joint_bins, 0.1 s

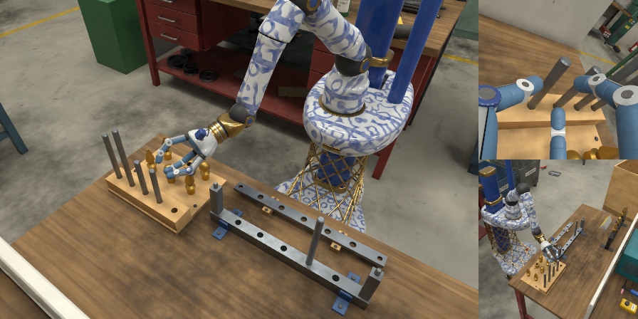R joints 26 41 1 115 0 -48 89, 650 -279 144, 86 -41 -30, -42 -91 1, 39, tips 0 -28 147, 24 14 147, -24 14 146. Torso joints 485. Base. Camera 1081 213 777, -61 -38 -69, -53 85 0

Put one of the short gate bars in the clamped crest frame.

128 131 128 122 128 131 128 71 128 128 128 128 128 128 128 128 128 128 128 128 128
